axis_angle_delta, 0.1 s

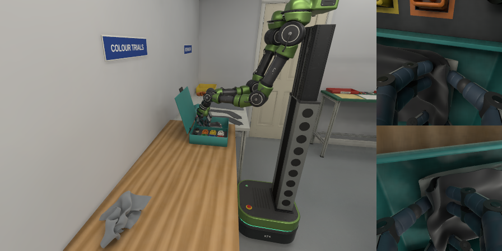R 547 -56 908, -17 6 -98, -98 0 17, 18, tips 0 -18 146, 12 17 147, -12 17 147. L 547 36 906, -17 -5 -98, 99 -1 -17, 18, tips 0 18 146, 12 -17 147, -12 -17 146. Base. Camera 384 1431 1494, 19 -90 -38, -98 -20 0

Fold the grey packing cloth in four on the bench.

right position: 0.1 0.0 0.0; rotation: -0.09 -1.00 0.00 0.5; gripper: 2.0; thumb: 0.0 -0.2 0.1; index: 0.0 0.1 0.0; middle: 0.0 0.2 0.0
left position: 0.1 0.0 0.1; rotation: 0.38 -0.92 0.00 0.5; gripper: 2.0; thumb: 0.0 0.1 0.0; index: 0.0 -0.2 0.0; middle: 0.0 -0.2 0.0
base: 0.0 0.0 0.0
